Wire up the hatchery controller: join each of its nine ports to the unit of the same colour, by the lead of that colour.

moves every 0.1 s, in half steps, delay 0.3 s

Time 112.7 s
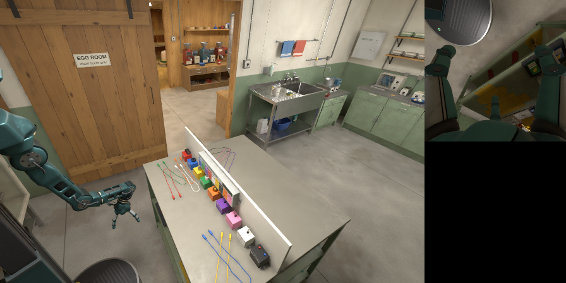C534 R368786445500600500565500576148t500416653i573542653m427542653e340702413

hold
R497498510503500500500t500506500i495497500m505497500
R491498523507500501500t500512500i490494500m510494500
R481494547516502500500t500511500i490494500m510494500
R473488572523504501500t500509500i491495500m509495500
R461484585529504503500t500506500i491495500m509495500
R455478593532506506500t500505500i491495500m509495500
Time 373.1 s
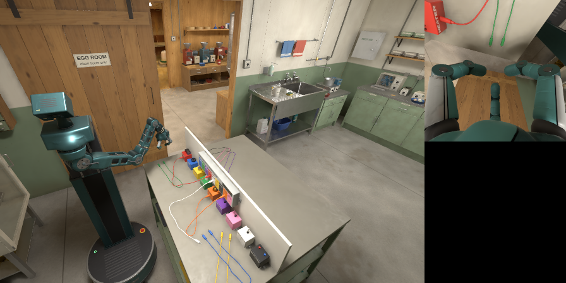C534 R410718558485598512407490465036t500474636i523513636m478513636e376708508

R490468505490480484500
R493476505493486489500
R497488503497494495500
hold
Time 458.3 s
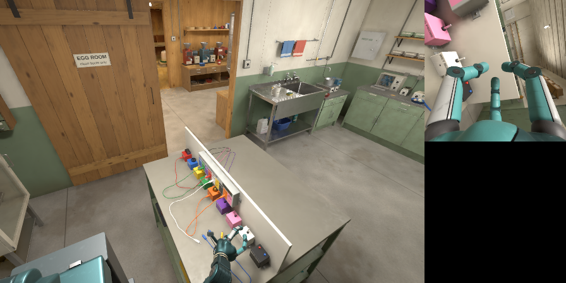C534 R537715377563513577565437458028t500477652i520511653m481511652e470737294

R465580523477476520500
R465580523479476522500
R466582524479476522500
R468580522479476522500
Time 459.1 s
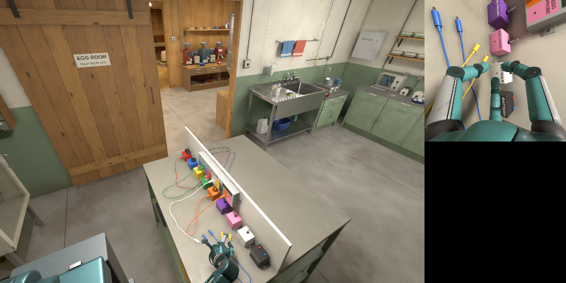C534 R522749386526551582588453501028t500477652i520511653m481511652e474733300

R496508502
hold
hold
hold
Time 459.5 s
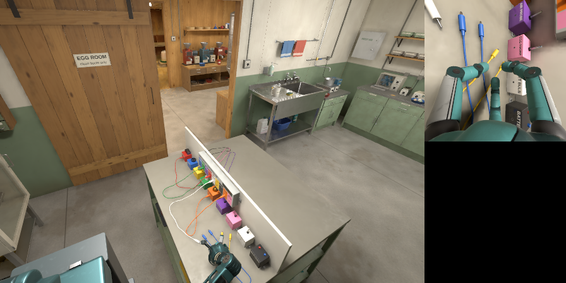C534 R518756388517558580591459510028t500477652i520511653m481511652e475730302

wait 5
R504504514500498500500
R507508532500496500500
R508512549500496500500
R509516555500494500500
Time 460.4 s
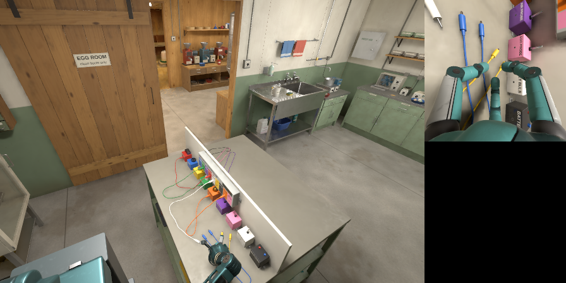C534 R519756389517558580591459511028t500477652i520511653m481511652e476729303

R509516555500494500500
R508516549500496500500
R506518536
R503518524500498500500
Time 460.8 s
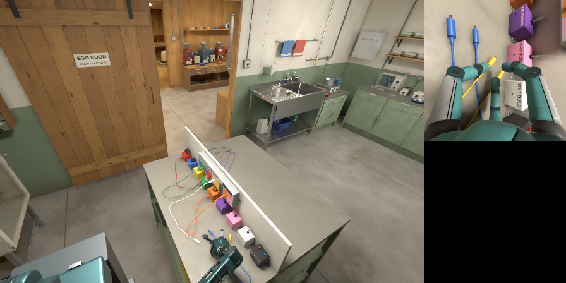C534 R521760400513558581590459514028t500477652i520511653m481511652e480720311

R502516513
R500514506
R499516502
R499514502t500502500i497498500m502499500
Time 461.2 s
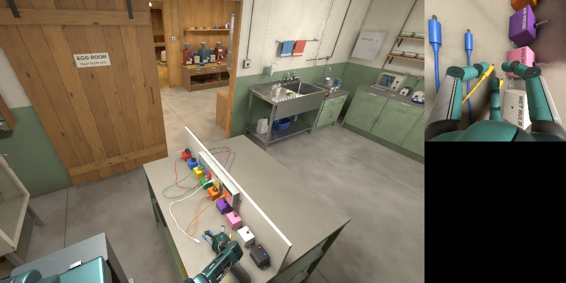C534 R521763406512557581590459516028t500477652i520511653m481511652e484711316

R500510500t500508500i492496500m507496500
R501510498500500500500t500504500i497498499m503498499
Rt500503499i495497497m505497498
R500508500t500502499i495497497m505497498
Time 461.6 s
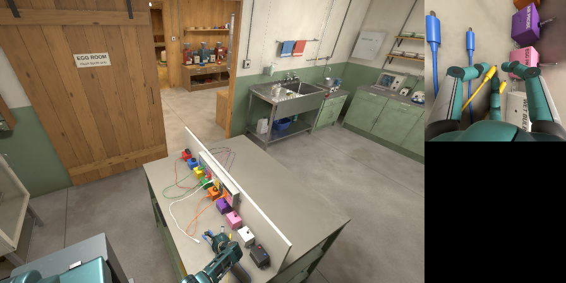C534 R521766406512557581590459516022t500481652i517510653m483510652e485709318

hold
Ri497498500m503498499
R500504500
R500502500
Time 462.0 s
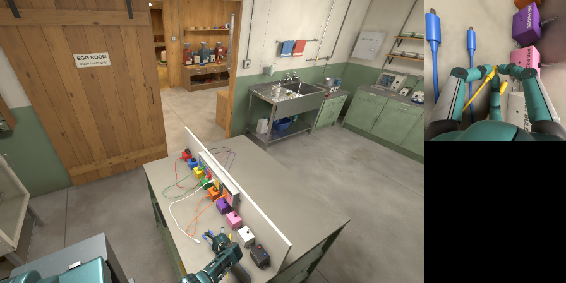C534 R521766406512557581590459515012t500485651i511506650m487507651e485707318

hold
hold
hold
R500498500t500502500m503498499
R500496500
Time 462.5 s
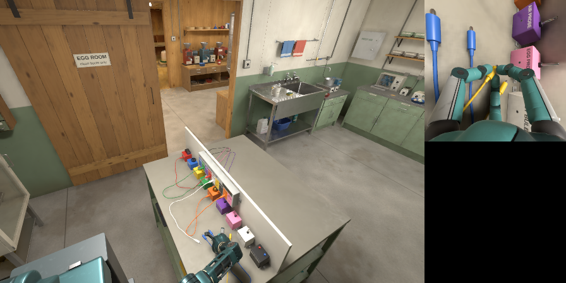C534 R521766406512557581590459516011t500485651i510506650m487507651e485708318

R500494500
R500490500
R498486499
R500482500
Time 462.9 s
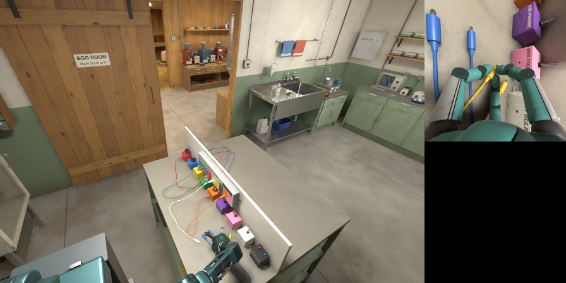C534 R521766406512557581590459516011t500485652i510505650m487507652e485709318

R498474499
R498464499
R495452493
R492440491
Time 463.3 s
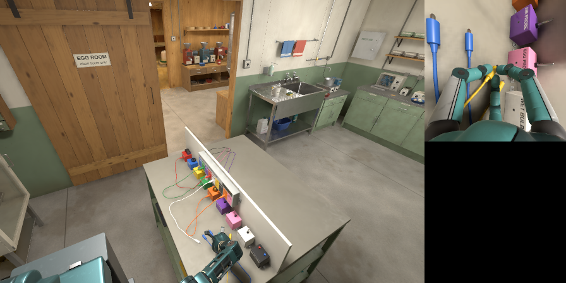C534 R521763406512557581590459516011t500485652i510505650m487507652e484711317

R488428487503500500500
R486420486504500498500
R489410488508502497500
R491400492514506496500
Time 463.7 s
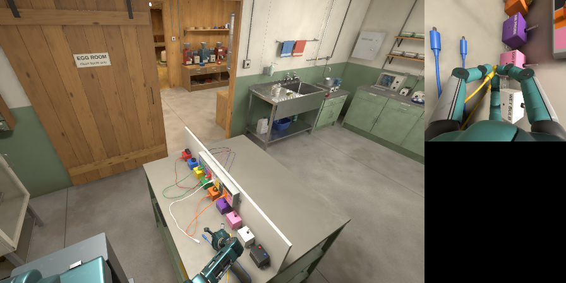C534 R521754405512558581590459516011t500485652i510505650m487507652e482714315

R493394499519506493500
R493390502522506493500
R495388503522508493500t500503499i499499500m503497499
R496388502522508493500i498499499m504497498
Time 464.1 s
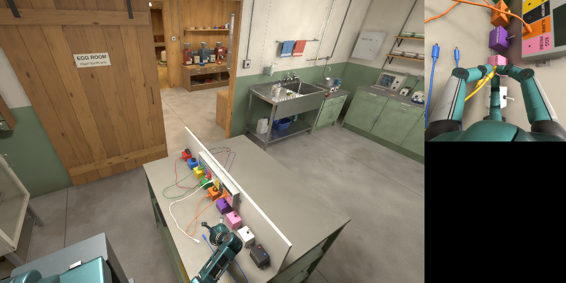C534 R518732403516551585589456510011t500485652i509505650m487507652e480719313

R496388502522508493500t500504498m504497498
R495390503522506493500m504496498
R495388503521506491500m504496498
R495390503521508491500t500502500i501500501m503497499
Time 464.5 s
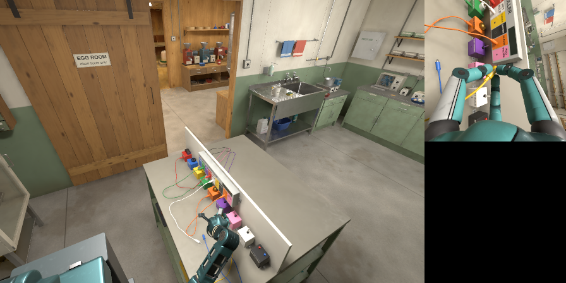C534 R517708403523536590587450497009t500485652i508505650m488507652e481717314

R495388503523508491500m503497499
R495390503523508491500t500503499m503497498
R496390502522506493500m503497498
R497388503522508493500
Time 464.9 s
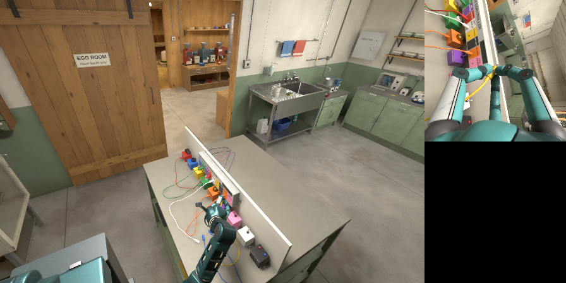C534 R516684404530520593583447485009t500485652i508505650m488507652e483711317

R497388503522508493500
R495390503522508493500
R495390503521508491500m503497499
R495388503522508490500m503497499
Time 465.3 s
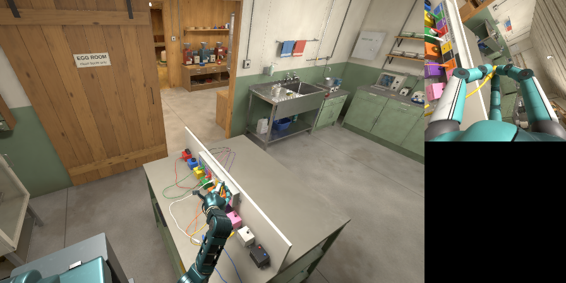C534 R516659405536503593579446471010t500485652i509505651m487507652e485703321

R495388503523508491500m503497498
R496388502522508493500m503497498
R496388502522508493500m503497498
R495388503522508493500m503497498
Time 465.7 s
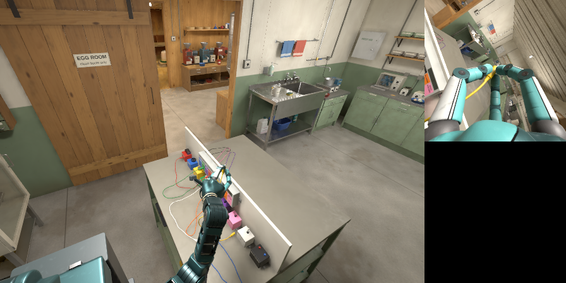C534 R515635405541486590574447458010t500485652i509505651m487507653e486693326

R495390503521508491500m503497498
R495392503521508491500m503497498
R495406503519506493500m503497498
R496426502515504495500m503497498
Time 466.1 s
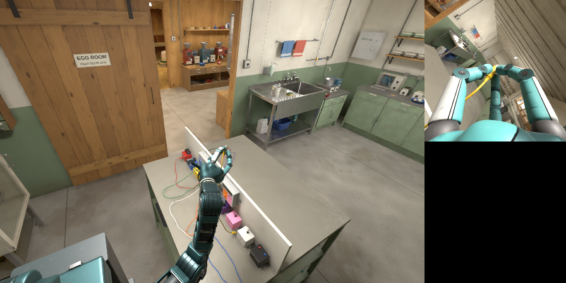C534 R514611406545470584568451446010t500485652i509505651m487507652e486680331

R500458500508502497500m503497499
Rm503497499
Rm503497498
Rm503496498
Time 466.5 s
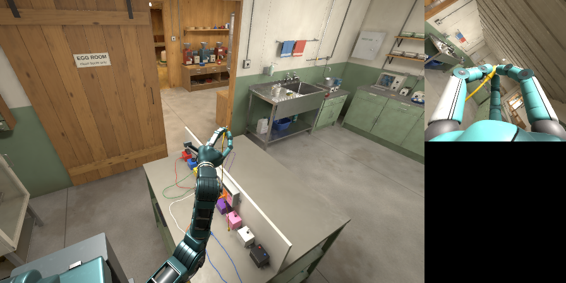C534 R513592406546458578564455438010t500485652i509505651m487507652e484670333

Rm503497498
Rm503497498
R497500500m503497498
Rm503497498
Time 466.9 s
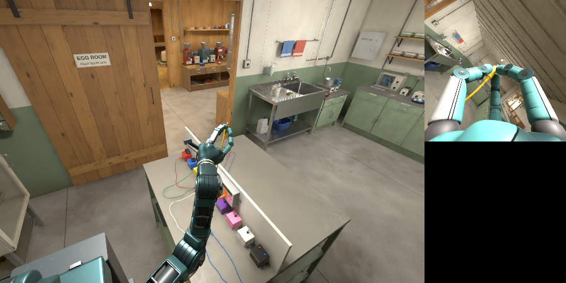C534 R514592406546458578563455437010t500485652i509505651m487507652e484671333

R498500499m503497499
Rm503497499
Rm503496498
Rt500502499m503496498
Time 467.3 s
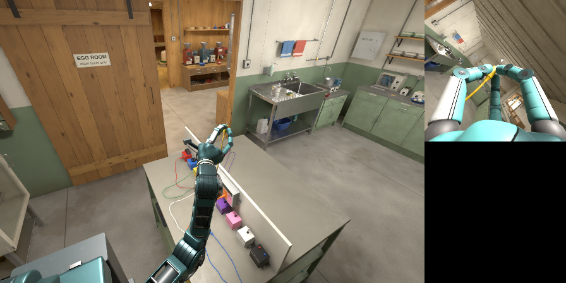C534 R513592406546458578563455437010t500485652i509505651m487507652e484671333

Rm503496498
Rm503497498
Rm503497498
Rm502497499
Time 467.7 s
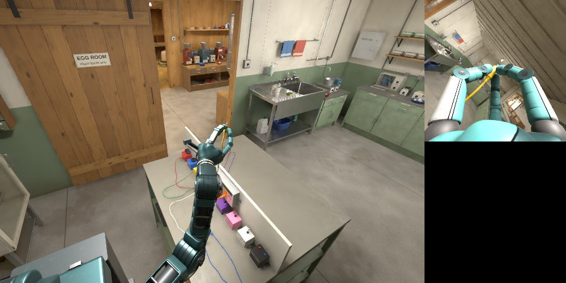C534 R513592406546458578563455437010t500485652i509505651m488507652e484671333

Rm502497499
Rm502497499
R498498499m503496498
R490482494504500498500m503496498
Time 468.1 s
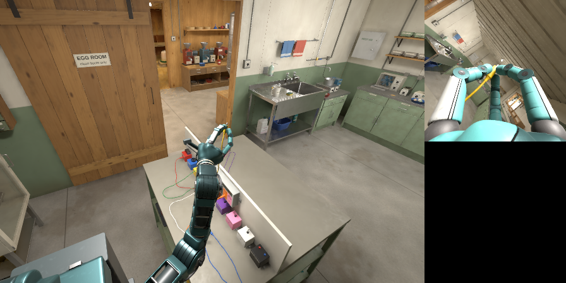C534 R513592406546458578563455437010t500485652i509505651m487507652e484671333

R480462486510500495500m503496498
R467438477515500492500m502496498
R458420469518502489500m502496499
R453408465519502487500m502496499
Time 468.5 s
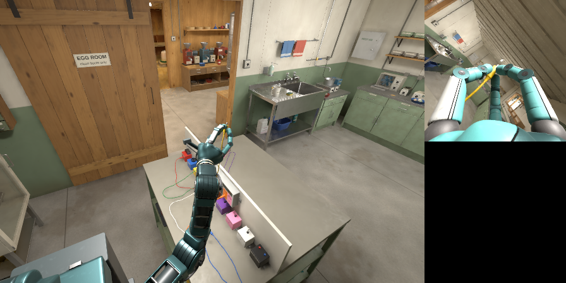C534 R512590405546456577563455437010t500485652i509505651m488507652e484670333

R452404464522500487500m502496499
R453406465522500487500m502496498
R455412467520500488500m502496498
R462428473516500490500m502496498
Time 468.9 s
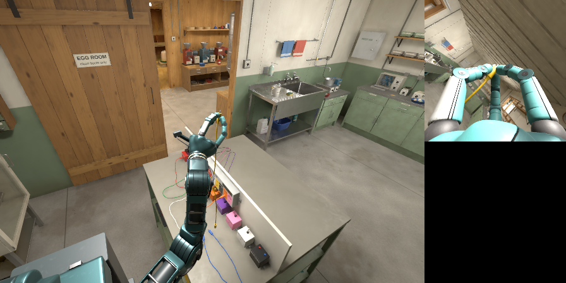C534 R503572399543443570559459431010t500485652i509505651m487507652e481661335

R473446479512500492500m502496499
R486470488507500495500m502496499
R495488496m502496499
Rm502496498
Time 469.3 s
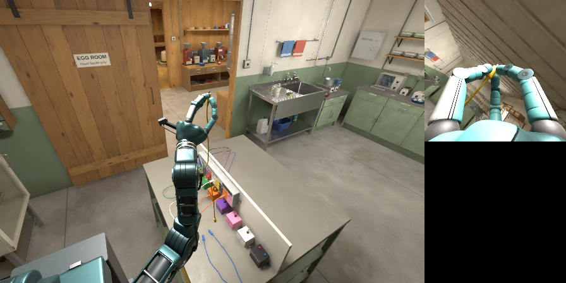C534 R495555392537431562556464425010t500485652i509505651m488507652e478653336

Rm502496498
Rm502496498
Rm502496499
Rm502496499
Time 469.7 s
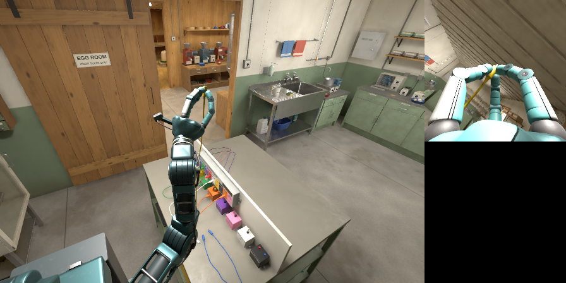C534 R494552391537429560556465425010t500485652i509505651m488507652e478652336

Rm502496499
Rm502496498
Rm502496498 B499500500
Rm502496498 B494500500
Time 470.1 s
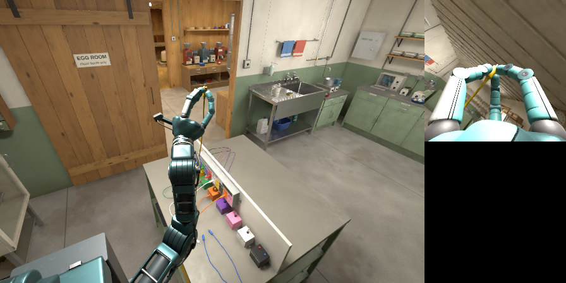C534 R493552391537429560556465425010t500485652i509505651m487507652e478652336

Rm502496499 B487500500
Rm502496499 B481500500
Rm502496499 B475500500
Rm502496498 B470500500
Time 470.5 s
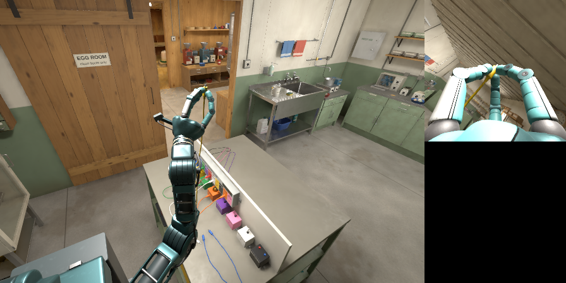C534 R493552392537429560556465425010t500485652i509505651m488507652e477652338

Rm502496498 B464500500
Rm502496498 B459500500
Rm502496499 B454500500
Rm502496499 B450500501
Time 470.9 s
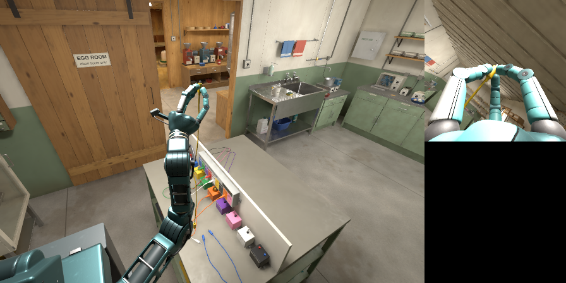C534 R487552402537429560556465425010t500485652i509505651m488507652e471652349

Rm502496499 B445500501
Rm502496498 B441500501
Rm502496498 B437500500
Rm502496498 B435500500
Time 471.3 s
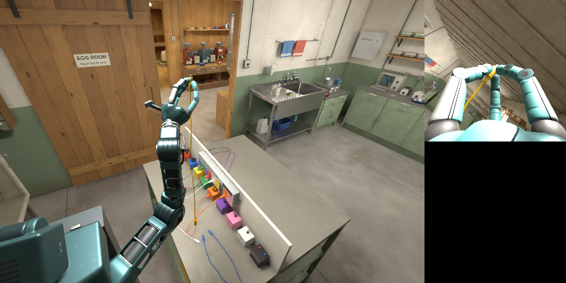C534 R478552420536429560556465425010t500485652i509505651m487507653e461652368

Rm502496498 B432500500
Rm502496499 B429500500
Rm502496499 B427500500
Rm502496499 B426500501
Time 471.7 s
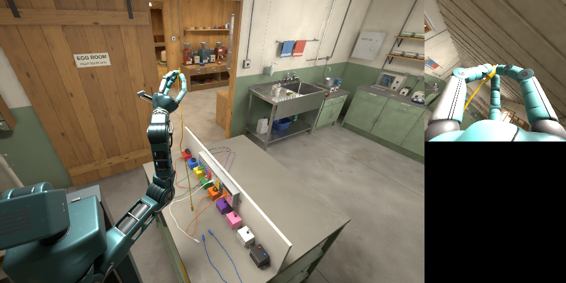C534 R465552443536429560556465425010t500485652i509505651m488507652e447652392

Rm502496498 B425500501
Rm502496498 B424500501
Rm502496498 B424500500
Rm502496499 B424500500
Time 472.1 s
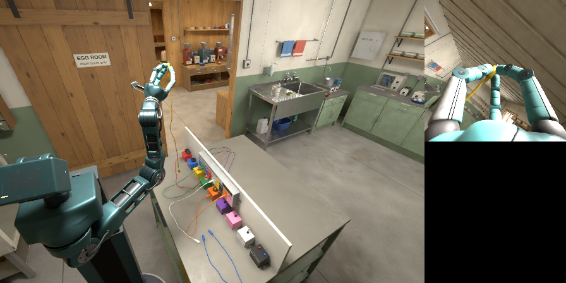C534 R449552471536429560556465425010t500485652i509505651m487507652e432652419

Rm502496499 B425500500
Rm502496499 B427500501
R500500497m502496498 B429500501
Rm502496498 B431500500
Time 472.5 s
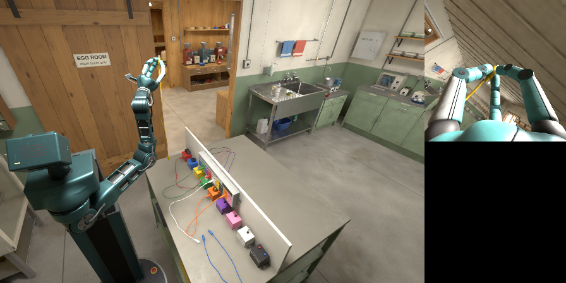C534 R433552499536429560556465425010t500485652i509505651m487507652e416652448

Rm502496498 B433500500
Rm502496498 B436500500
Rm502496499 B439500501
Rm502496499 B443500501
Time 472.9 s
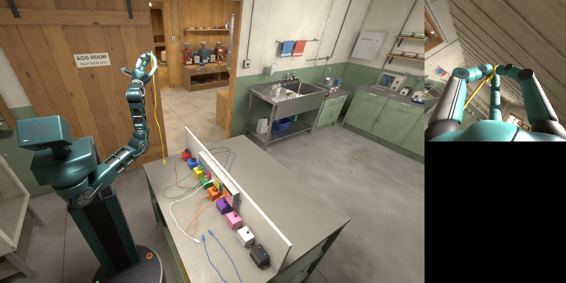C534 R419552525536429560556465425010t500485652i509505651m488507652e402653474

Rm502496499 B448500500
Rm502496498 B453500500
Rm502496498 B457500500
Rm502496498 B462500500
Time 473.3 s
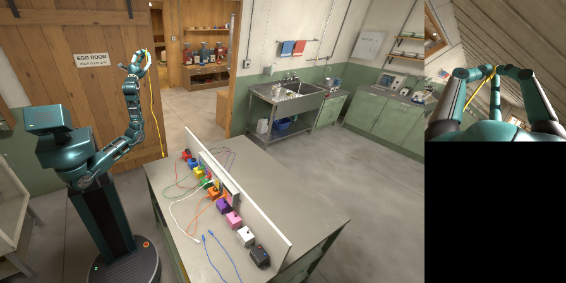C534 R406552548536429561556465425010t500485652i509505651m487507652e390653495

Rm502496499 B467500500
Rm502496499 B473500500
Rm502496499 B479500500
Rm502496498 B484500500
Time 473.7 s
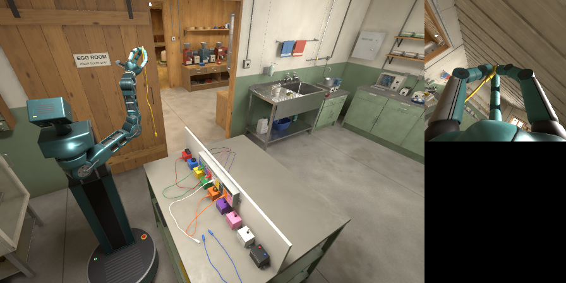C534 R397552563536429560556465425010t500485652i509505651m488507652e382653509

Rm502496498 B490500500
Rm502496498
Rm502496498
Rm502496499
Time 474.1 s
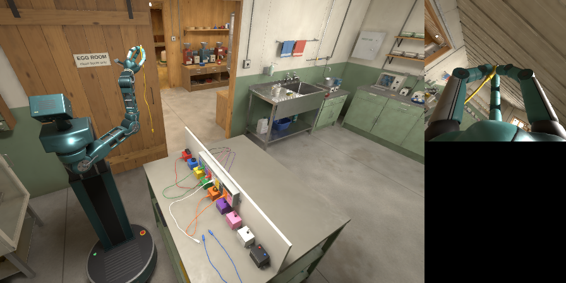C534 R393552571536429560556465425010t500485652i509505651m488507652e378653516

Rm502496499
Rm502496499
Rm502496498
Rm502496498
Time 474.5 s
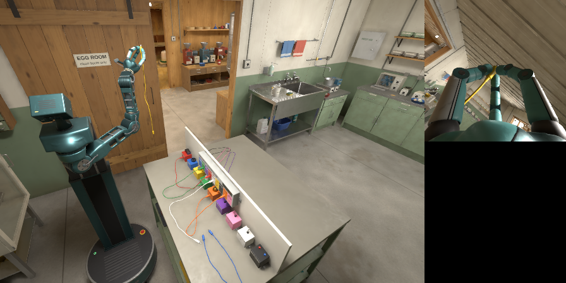C534 R393552570536429560556465425010t500485652i509505651m487507652e378653516

Rm502496498
Rm502496499
Rm502496499
Rm502496499
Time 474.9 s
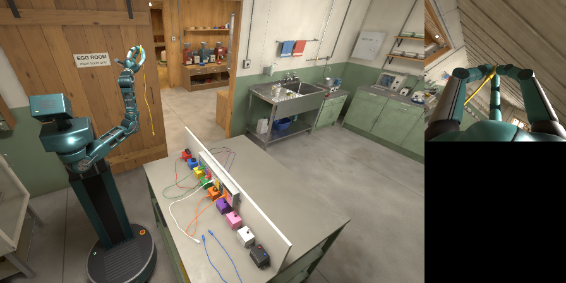C534 R393552571536429561556465425010t500485652i509505651m488507652e378653516

Rm502496498
Rm502496498
Rm502496498
Rm502496499
